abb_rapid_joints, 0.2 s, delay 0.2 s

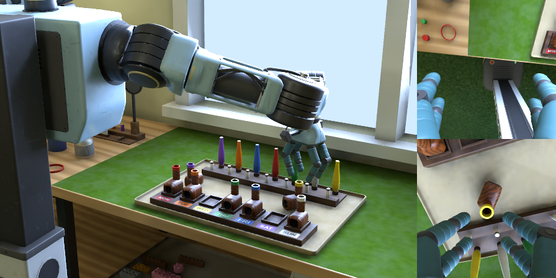R joints 49 63 -57 85 -107 83 128, 488 -402 876, 0 0 -100, 34 94 0, 39, tips 19 -28 131, 19 28 131, -19 27 131, -19 -27 131. L joints 94 62 -76 136 -75 101 -14, 323 181 1087, 0 0 -100, 0 -100 0, 112, tips 19 66 131, 19 -66 131, -19 -66 131, -19 66 131. Torso joints 738. Base. Camera -828 -816 1439, 84 43 -33, 46 -89 -1
T_ROB_R: MoveAbsJ [48.9,62.7,-57.4,84.7,-107.1,83.2,127.6], vmax, fine, tool0;
T_ROB_R: g_MoveTo 39.4;
T_ROB_R: Set_thumb [18.6,-27.7,131.4];
T_ROB_R: Set_index [18.6,27.9,131.3];
T_ROB_R: Set_middle [-18.6,27.2,131.4];
T_ROB_R: Set_ring [-18.6,-27.1,130.7];
T_ROB_L: MoveAbsJ [94.4,61.5,-75.9,136.3,-75.5,100.8,-13.6], vmax, fine, tool0;
T_ROB_L: g_MoveTo 111.7;
T_ROB_L: Set_thumb [18.6,66.1,131.0];
T_ROB_L: Set_index [18.6,-66.1,131.1];
T_ROB_L: Set_middle [-18.6,-66.1,131.1];
T_ROB_L: Set_ring [-18.6,66.1,131.0];
Set_torso [737.8];
Set_base [0.0,0.0,0.0];

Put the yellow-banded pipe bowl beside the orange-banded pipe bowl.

T_ROB_R: MoveAbsJ [47.0,61.0,-58.5,82.5,-108.3,80.1,125.5], vmax, fine, tool0;
T_ROB_R: g_MoveTo 1.6;
T_ROB_R: Set_thumb [18.6,-13.0,129.0];
T_ROB_R: Set_index [18.6,11.5,128.5];
T_ROB_R: Set_middle [-18.6,10.8,128.5];
T_ROB_R: Set_ring [-18.6,-11.9,128.6];
